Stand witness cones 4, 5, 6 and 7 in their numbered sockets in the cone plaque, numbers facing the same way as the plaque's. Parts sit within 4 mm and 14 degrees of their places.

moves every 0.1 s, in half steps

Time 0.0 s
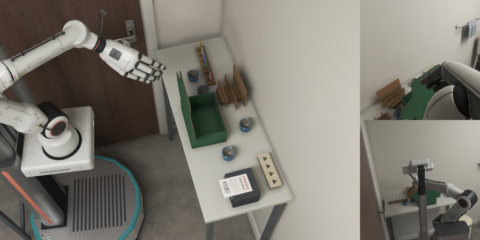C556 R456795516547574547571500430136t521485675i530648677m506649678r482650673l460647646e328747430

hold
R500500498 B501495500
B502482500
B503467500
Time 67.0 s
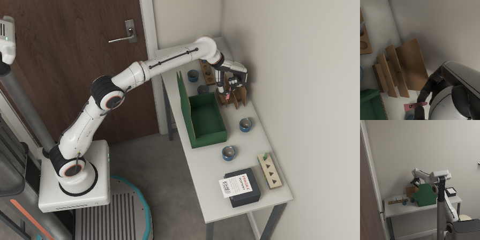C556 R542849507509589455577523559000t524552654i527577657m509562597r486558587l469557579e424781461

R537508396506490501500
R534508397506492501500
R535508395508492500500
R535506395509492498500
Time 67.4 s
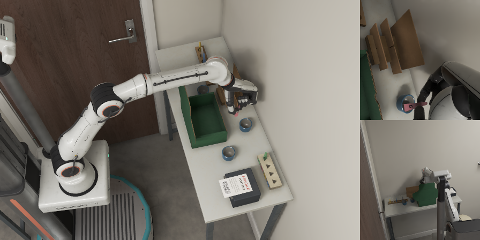C556 R551851485511591460572520566000t524552654i527577657m509563597r486558587l469557579e425778450

R535508395509492496500
R535510395510492494500
R534512397508494492500
R534512397509494490500
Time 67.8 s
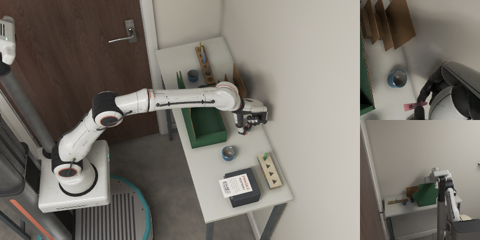C556 R559854463517593466569513571000t524552654i527577657m509563597r486558587l469557579e427778441

R536512398509492488500t502502499m500500499l501500499
R536514398509492488500
R540518409510492486500
R542520422510490484500
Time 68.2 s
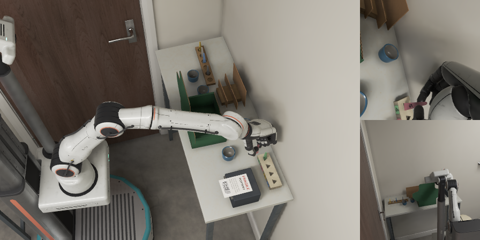C556 R567857444525593473566504575000t526552654i527577657m509563597r486558586l470557578e431780431

R540524446511486482500
R538526471511484482500
R530528489509486488500
R517526496506490493500
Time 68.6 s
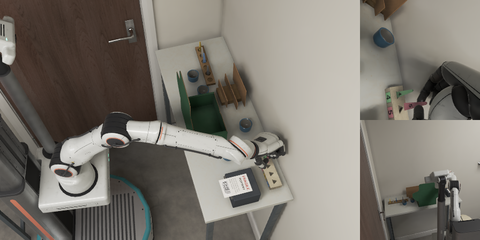C556 R577863435539591484556490582000t526552654i527577657m509563596r486558586l470557578e437786425

R508516502
hold
R498496501500500498500
hold
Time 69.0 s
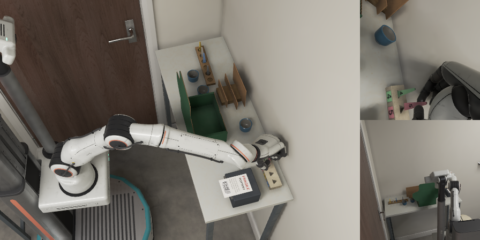C556 R579865435540590486554488583000t526552654i527577657m509563596r486558586l470557578e438787425

hold
hold
hold
R498498501t499502499
hold
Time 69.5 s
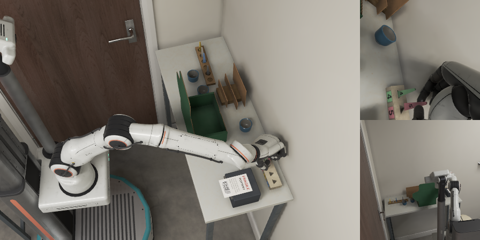C556 R579865435541590486554488583000t526552654i527577657m509563596r486558586l470557578e438787425

hold
hold
R498500500500496500500
R498502500498490500500
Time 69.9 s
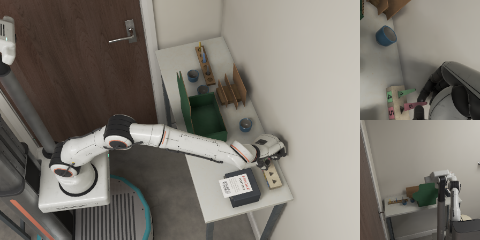C556 R579866435541590487553488584000t525552654i527577657m509563596r486558586l470557578e438787425

R499504498498488500500
R499506498500488500500
R499508498500490500500
R500506498500492500500
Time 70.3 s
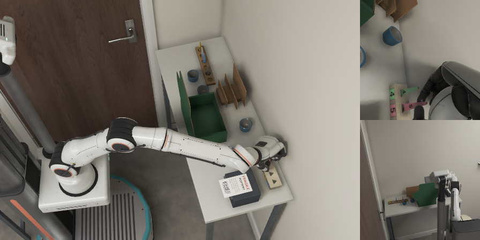C556 R579867435542590489546489588000t525552654i527577657m509563596r486558586l470557578e440790423

R498510500
R498512500
R498512501
R498510500
